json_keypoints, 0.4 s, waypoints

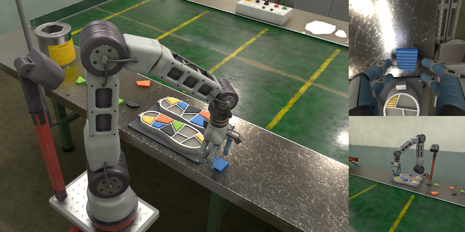R 599 -222 31, 0 0 -100, -100 4 0, 64, tips 19 -40 146, 18 40 147, -18 40 147, -18 -40 146. Camera -170 -614 879, 63 46 -62, 60 -80 2
{"arm": {"points": [599.0, -222.1, 151.3, 640.7, -223.0, 31.2, 557.1, -220.0, 31.3], "thumb": [18.5, -40.0, 146.3], "index": [18.4, 39.6, 146.6], "middle": [-18.4, 39.8, 146.8], "ring": [-18.4, -39.9, 146.4]}}

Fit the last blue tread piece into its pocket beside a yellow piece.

{"arm": {"points": [599.0, -221.6, 149.7, 640.8, -223.4, 29.7, 557.1, -219.7, 29.8], "thumb": [18.4, -40.2, 146.2], "index": [18.4, 39.8, 146.5], "middle": [-18.4, 40.3, 146.5], "ring": [-18.4, -40.3, 146.4]}}
